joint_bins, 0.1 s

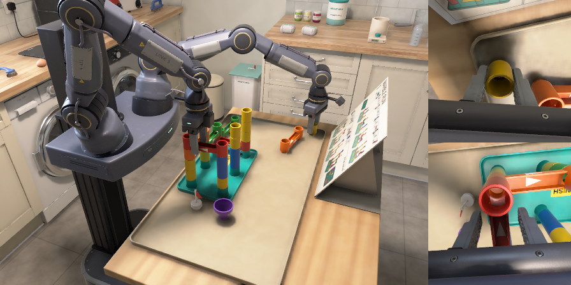R joints -16 25 7 116 -28 51 -138, 380 -109 176, 0 0 -100, 1 100 0, 49. L joints 11 71 -13 38 -8 67 -29, 655 357 32, 0 0 -100, -30 -95 0, 33. Torso joints 564. Base. Camera 772 -901 761, -33 77 -55, 92 39 -2

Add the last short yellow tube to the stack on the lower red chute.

128 127 128 128 128 129 128 114 128 128 128 128 128 128 128 0 128 128 128 128
